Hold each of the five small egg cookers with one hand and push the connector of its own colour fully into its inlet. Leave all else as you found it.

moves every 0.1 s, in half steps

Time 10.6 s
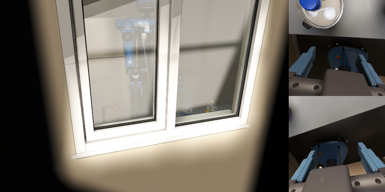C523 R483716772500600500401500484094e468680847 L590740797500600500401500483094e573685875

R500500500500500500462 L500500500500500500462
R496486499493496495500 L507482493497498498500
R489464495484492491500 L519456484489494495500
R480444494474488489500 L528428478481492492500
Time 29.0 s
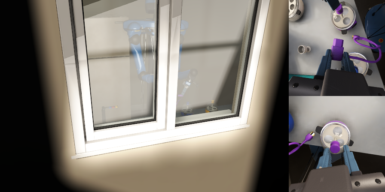C523 R551729762500600500422500438037e499685821 L592715768456587477518534592026e586690850

hold
hold
hold
R499524497
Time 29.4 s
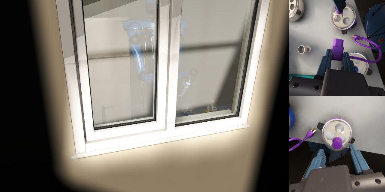C523 R551729763500600500422500437056e499685822 L592715768456587477518534592026e586690850

R498548499500500500491
R498554499
R500548500
R500534500
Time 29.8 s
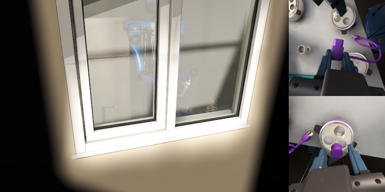C523 R551740763500600501422500437047e498685822 L592715768456587477518534592026e586690850

R500522500
hold
hold
R500500500498500499460
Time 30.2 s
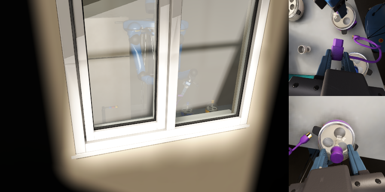C523 R551743763500600500422500437047e498685822 L592715768456587477518534592026e586690850

R500500500500500500460
R500498500500500500467
R500498500
hold
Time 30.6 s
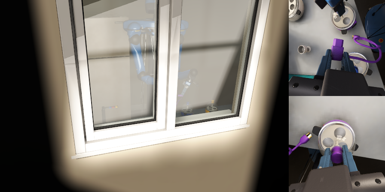C523 R551743763500600500422500437026e498685823 L592715768456587477518534592026e586690850

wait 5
R500496500
hold
hold
hold
R498492492500518500500
R498488482500540500500
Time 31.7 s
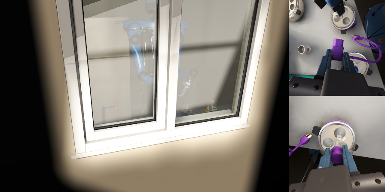C523 R551742762500600500419500441026e498685822 L592715768456587477518534592026e586690850

R498490472500556500500
R497494466500564500500
R497496462500570500500
R498498464500568500500 L498504499
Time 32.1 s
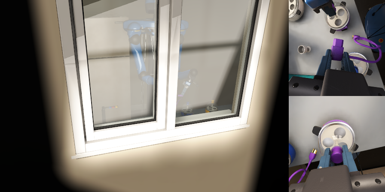C523 R550741755500600500401500485026e501683817 L592715768456587477518534592026e586690850

R497500469500558500500 L495526494507500500500
R497502476500544500500 L489552488516500501500
R499506487498524499500 L483574483525500503500
R499510497498508499500 L479586485529502501500
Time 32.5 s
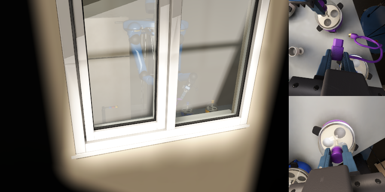C523 R550742749500600500402500519026e502682813 L589726765455588487518523596026e588690846

R499508502 L474592489530502499500
L471590497531502497500
L474576502527502497500
L479558505519502496500
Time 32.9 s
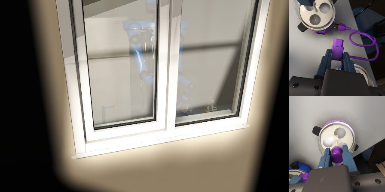C523 R550743749500600500402500519026e502681813 L584745764456589508520501598026e590689836

L488532504511502498500
L496510502
hold
hold
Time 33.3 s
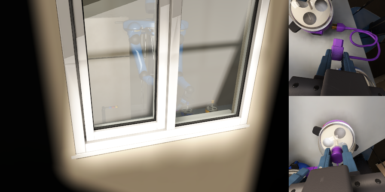C523 R550743749500600500402500519026e502681813 L582750764457589513521496598026e590689834

hold
L500498500
R499506502 L499502497
R499512502 L497524483502496501500
R499520502 L494548467
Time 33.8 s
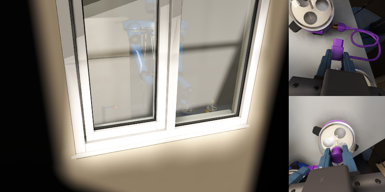C523 R550743749500600499402500520026e502681813 L582752763456589513520496598026e591688832

R497526501 L494558449500496500500
R497532501 L492556441
R496534502 L490544447
L488530458
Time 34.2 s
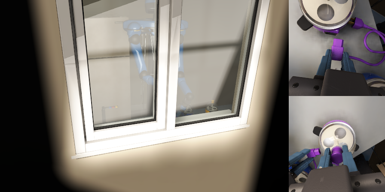C523 R550743749500600499402501520026e503681813 L580763753456589513519495598026e592685819

L488518472
L489508485
L493504493
hold
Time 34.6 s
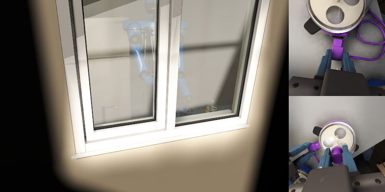C523 R550743749500600499402500520026e503681813 L577766749456589512518496598026e592684815

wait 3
L502502494
L503504492
L503504492
hold
